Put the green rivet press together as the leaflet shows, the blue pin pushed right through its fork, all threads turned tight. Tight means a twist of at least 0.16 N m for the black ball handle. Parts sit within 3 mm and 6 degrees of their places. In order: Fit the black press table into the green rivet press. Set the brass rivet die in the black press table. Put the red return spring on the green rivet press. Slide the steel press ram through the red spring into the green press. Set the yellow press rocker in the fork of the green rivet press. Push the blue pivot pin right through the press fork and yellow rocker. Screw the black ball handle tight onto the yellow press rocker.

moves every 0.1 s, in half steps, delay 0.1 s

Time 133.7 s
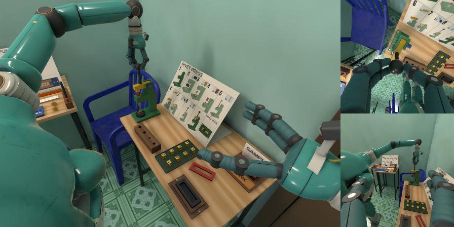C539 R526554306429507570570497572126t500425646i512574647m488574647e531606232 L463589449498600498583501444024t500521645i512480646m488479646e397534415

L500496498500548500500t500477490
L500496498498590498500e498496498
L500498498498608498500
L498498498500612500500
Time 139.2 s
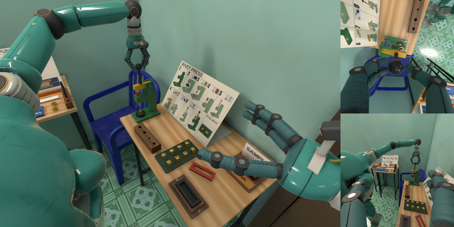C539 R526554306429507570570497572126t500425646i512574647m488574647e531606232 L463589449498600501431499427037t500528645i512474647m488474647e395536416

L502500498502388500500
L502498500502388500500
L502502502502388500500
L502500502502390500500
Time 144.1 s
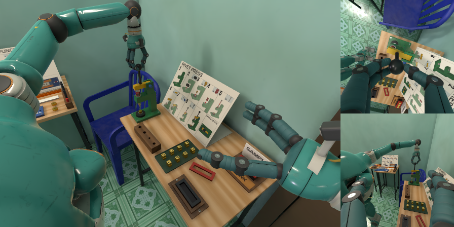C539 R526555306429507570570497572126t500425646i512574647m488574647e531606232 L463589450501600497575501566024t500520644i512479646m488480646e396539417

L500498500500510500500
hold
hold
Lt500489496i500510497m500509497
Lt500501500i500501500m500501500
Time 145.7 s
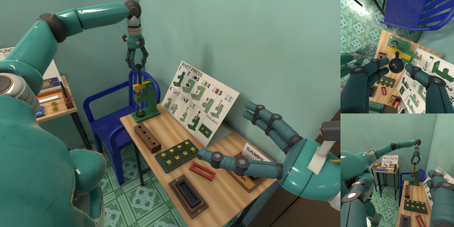C539 R526554306429507570570497572126t500425646i512574647m488574647e531606232 L463589450501600498556501583035t500526645i512474646m488474646e396539417

L498498498500392500500
L498500500500392500500
L498500500500392500500e495494497
L498500498502392500500
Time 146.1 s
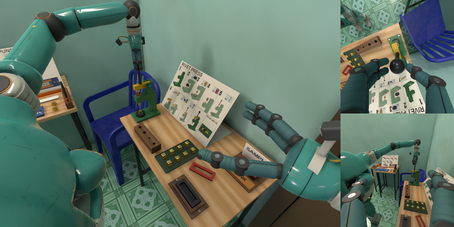C539 R526554306429507570570497572126t500425646i512574647m488574647e532606232 L463589450502600499477501597036t500527646i512474646m488474646e395538416

L498498498502390500500
L500502498500390500500e500494498
L500500498500392500500
L500500498500392500500
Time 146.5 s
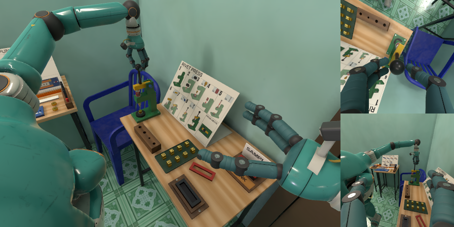C539 R526555306429507570570497572126t500425646i512574647m488574647e531606232 L462589449501600501412500548036t500527646i512474646m488474646e394537416

L500498498502392500500
L500500498502392500500e504494499
L502500498500392500500
L503500497500392500500
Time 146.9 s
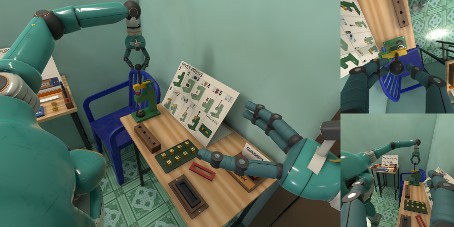C539 R526554306429507570570497572126t500425646i512574647m488574647e532606232 L462589449499600501405500469036t500527646i512474646m488474646e395536416

L502502500500392500500
L502500500502392500500e503492497
L502500500502392500500
L502498500502390500500
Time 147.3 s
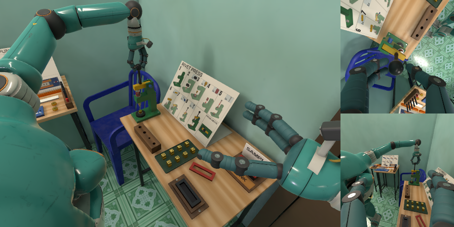C539 R526554306429507570570497572126t500425646i512574647m488574647e531606232 L463589449498600500458499409036t500527646i512474646m488474646e396535416

L502502500500390500500
L502500502500392500500e506494499
L502500502502392500500
L502498500502416500500
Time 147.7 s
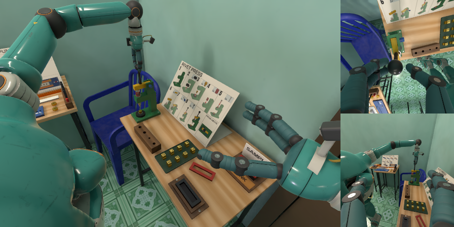C539 R526555306429507570570497572126t500425646i512574647m488574647e531606232 L463589449497600498539499408036t500527646i512474646m488474646e397534415

L500498500500460500500
hold
hold
hold
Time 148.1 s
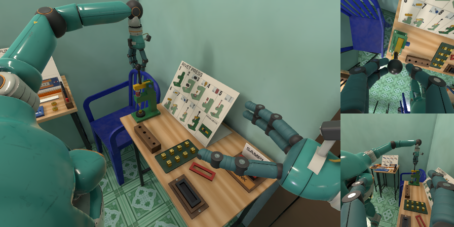C539 R526554306429507570570497572126t500425646i512574647m488574647e531606232 L463589449498600498571500429036t500527646i512474646m488474646e398534415

Lt500491500i500508500m500508500
Lt500497499i500502500m500501500
Lt500490497i500507498m500507498
Lt500484493i500512496m500512496
Lt500478490i500517494m500517494
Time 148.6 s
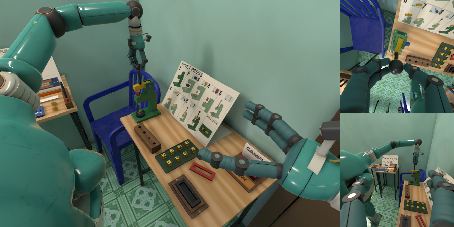C539 R526554306429507570570497572126t500425646i512574647m488574647e531606232 L463589449498600498571500429028t500522645i512478646m488477646e398534415

Lt500480491
L500498500500524500500t500478491i500519494m500519494
L500498498500566500500
L498498498500594500500t500479491e494500499
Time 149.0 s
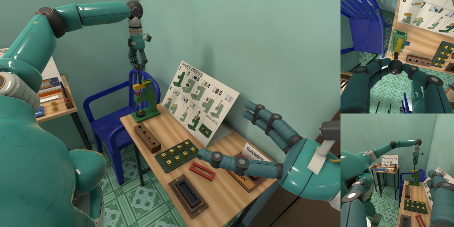C539 R526554306429507570570497572126t500425646i512574647m488574647e531606232 L463589449498600498565500424024t500519644i512479646m488479646e397534415

L498500498500602500500i500518493
L500500498498602500500
L500500500498604500500
L498500500498604500500e496498499
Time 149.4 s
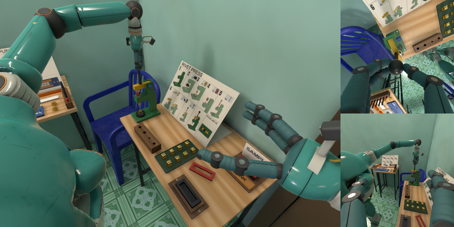C539 R526554306429507570570497572126t500425646i512574647m488574647e532606232 L463589449497600500497499400023t500520644i512480646m488479646e397535416

L498500500498604500500
L500500500500604498500
L500500500500604498500
L500500502498604500500
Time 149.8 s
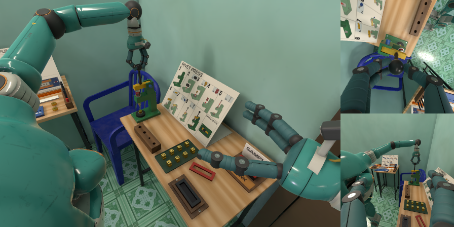C539 R526554306429507570570497572126t500425646i512574647m488574647e531606232 L462589449499600501427500432023t500520644i512480646m488479646e395536416

L500500502498604502500e500500500
L500500502500604500500
L500500502500604498500
L500500502498604500500
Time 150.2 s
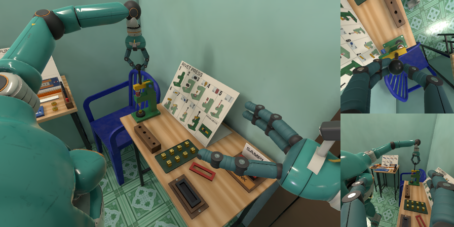C539 R526555306429507570570497572126t500425646i512574647m488574647e531606232 L462589449500600501400500504023t500520644i512480646m488479646e394536416

L500500502498604500500
L502500502498604500500e502498500
L502500502500604500500
L502500500500604500500
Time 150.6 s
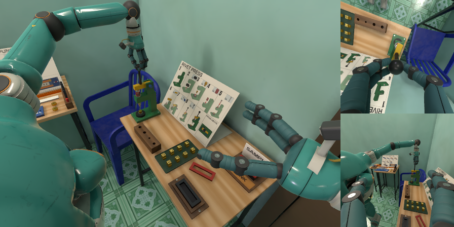C539 R526554306429507570570497572126t500425646i512574647m488574647e532606232 L462589450501600500433501574023t500520644i512480646m488479646e394537416

L502500500498604500500
L502498500498580500500
L500500500498538500500
hold
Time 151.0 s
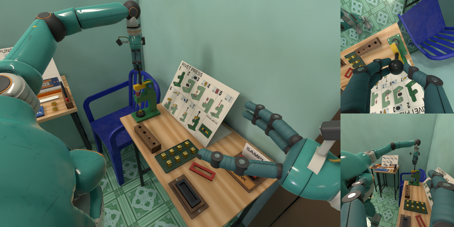C539 R526554306429507570570497572126t500425646i512574647m488574647e532606232 L463589450502600499498501600023t500520644i512480646m488479646e395538417

hold
L502498498500500500500
L502498498500512500500
L500498500500532500500
